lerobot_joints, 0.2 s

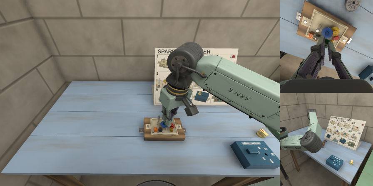R joints 66 103 -60 131 -60 102 -153, 531 19 108, 1 1 -100, 71 -71 0, 7. Torso joints 559. Base. Camera 234 29 478, 71 26 -65, 35 -94 0
{"j1.pos": 65.9, "j2.pos": 103.4, "j3.pos": -59.9, "j4.pos": 131.1, "j5.pos": -59.8, "j6.pos": 102.0, "j7.pos": -152.7, "grip.pos": 6, "t1.pos": 559.5, "forward.pos": 0.0, "left.pos": 0.0, "turn_left.pos": 0.0}

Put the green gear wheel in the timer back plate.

{"j1.pos": 66.1, "j2.pos": 102.5, "j3.pos": -61.5, "j4.pos": 132.5, "j5.pos": -61.1, "j6.pos": 101.3, "j7.pos": -152.4, "grip.pos": 5, "t1.pos": 559.7, "forward.pos": 0.0, "left.pos": -0.1, "turn_left.pos": 0.0}
